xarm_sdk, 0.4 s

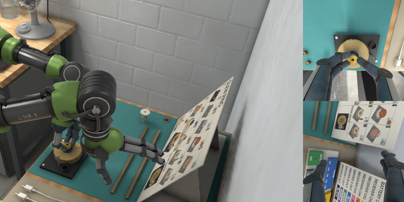R 639 -47 234, 59 19 -78, 75 23 62, 126, tips 0 -75 146, 12 74 147, -12 74 147. L 387 120 62, 1 1 -100, -19 -98 -1, 14, tips 0 16 144, 12 -15 146, -12 -14 147. Camera 736 -551 854, -11 77 -62, 97 23 11
right.set_servo_cartesian([639.4, -47.3, 233.8, 141.5, -0.2, 107.6])
right.set_gripper_position(850)
right.move_thumb(0.0, -74.9, 145.6)
right.move_index(11.5, 73.7, 146.7)
right.move_middle(-11.5, 73.7, 146.7)
left.set_servo_cartesian([386.9, 119.8, 62.1, -179.5, -0.6, -10.8])
left.set_gripper_position(91)
left.move_thumb(0.0, 16.2, 144.4)
left.move_index(11.5, -14.7, 146.1)
left.move_middle(-11.5, -14.2, 146.6)

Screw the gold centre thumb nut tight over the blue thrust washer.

right.set_servo_cartesian([639.3, -47.5, 233.9, 141.5, -0.2, 107.6])
right.move_index(11.5, 73.6, 146.8)
right.move_middle(-11.5, 73.6, 146.7)
left.set_servo_cartesian([386.2, 119.6, 62.6, -179.9, 0.2, -39.1])
left.set_gripper_position(79)
left.move_thumb(0.0, 16.9, 144.3)
left.move_index(11.5, -15.9, 146.2)
left.move_middle(-11.5, -14.5, 146.0)
